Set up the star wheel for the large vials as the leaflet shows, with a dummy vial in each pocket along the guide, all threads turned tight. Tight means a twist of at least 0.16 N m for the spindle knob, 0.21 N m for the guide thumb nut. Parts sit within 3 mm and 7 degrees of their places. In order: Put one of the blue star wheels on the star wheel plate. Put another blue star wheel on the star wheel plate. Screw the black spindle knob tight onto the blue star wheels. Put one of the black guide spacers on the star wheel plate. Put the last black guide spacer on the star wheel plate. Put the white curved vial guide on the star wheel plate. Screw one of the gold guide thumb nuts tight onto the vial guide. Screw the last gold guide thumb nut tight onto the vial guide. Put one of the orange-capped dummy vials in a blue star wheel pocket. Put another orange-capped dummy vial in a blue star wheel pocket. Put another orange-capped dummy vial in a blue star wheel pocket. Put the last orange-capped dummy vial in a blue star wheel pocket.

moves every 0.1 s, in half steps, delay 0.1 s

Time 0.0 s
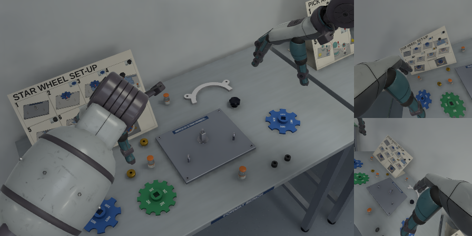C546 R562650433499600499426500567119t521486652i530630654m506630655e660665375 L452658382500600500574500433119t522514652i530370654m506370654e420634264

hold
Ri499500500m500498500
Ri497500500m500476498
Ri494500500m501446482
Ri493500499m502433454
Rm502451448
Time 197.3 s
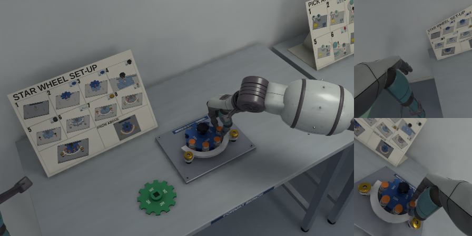C546 R524721446501600499445502583008t521537653i524575655m509556579e647671384 L399658329500600500575500434119t522514652i530370654m506370654e398647206

R500496500t500499500i500501500
R502488499t500495500i499505500m500500501
R503474494t501493500i499509500m500501504
R512454480t500496500i499507500m500500506
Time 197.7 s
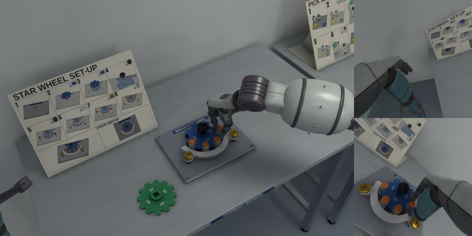C546 R524720446501600499445501583011t521535653i524577655m509556579e647671384 L399658329500600500575500434119t522514652i530370654m506370654e398647206

R522440465t500499500m500498510
R532436450t500502500m500499506
R536440441m500501504
R538446440m500500503
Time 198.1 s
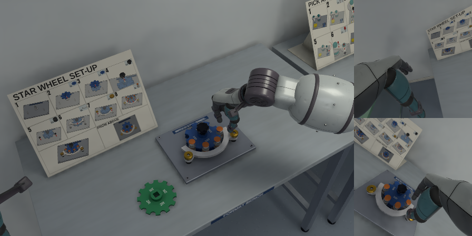C546 R528708439500600499445501583018t522531653i523584655m509555588e652671381 L399658329500600500575500434119t522514652i530370654m506370654e398647206

R535452444m500500503
R528460452
R523468462m500500502
R513478474
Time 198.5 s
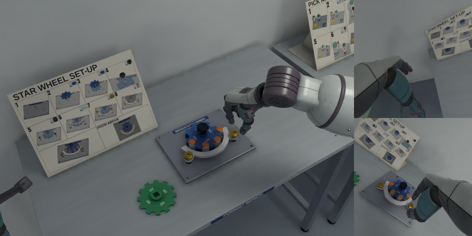C546 R536697427500600499445500584017t522532653i523584655m509555591e659672376 L400658329500600500575500434119t522514652i530370654m506370654e398647206

R507488484
R503494494
hold
R500500500
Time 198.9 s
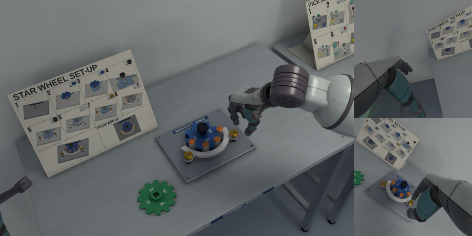C546 R538694423500600499445501583017t522532653i523584655m509555592e660672374 L399658329500600500575500434119t522514652i530370654m506370654e398647206

hold
hold
hold
hold
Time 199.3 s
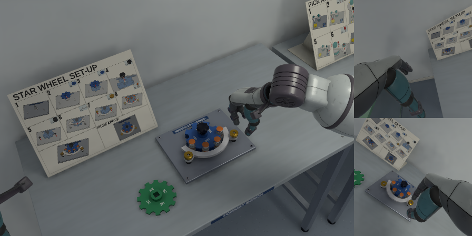C546 R538694423501600499445501583017t522532653i523584655m509555592e660672375 L399658329500600500575500434119t522514652i530370654m506370654e398647206

hold
hold
hold
hold
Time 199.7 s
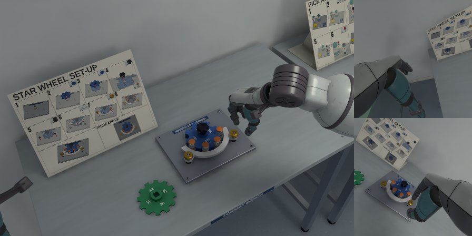C546 R538694423501600499445502583017t522532653i523584655m509555592e660672375 L399658329500600500575500434119t522514652i530370654m506370654e398647206

done
